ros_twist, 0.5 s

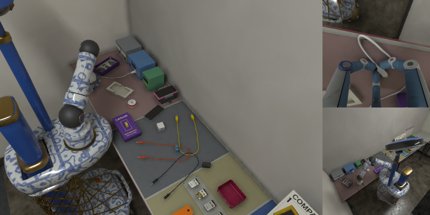R 278 475 0, 5 5 -100, 33 94 6, 13, tips 0 -10 132, 15 8 132, -15 9 132. Base. Camera 18 -869 1180, 35 59 -73, 86 -51 0

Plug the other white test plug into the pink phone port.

twist: {linear: {x: 0.000, y: 0.000, z: 0.000}, angular: {x: 0.00, y: 0.00, z: 0.00}}
gripper: {position: 0.008}
thumb: {thumb_x: 0.000, thumb_y: 0.012, thumb_z: 0.001}
index: {index_x: 0.000, index_y: 0.000, index_z: 0.000}
middle: {middle_x: 0.000, middle_y: 0.000, middle_z: 0.000}
cmd_vel: {linear: {x: 0.000, y: 0.000}, angular: {z: 0.000}}
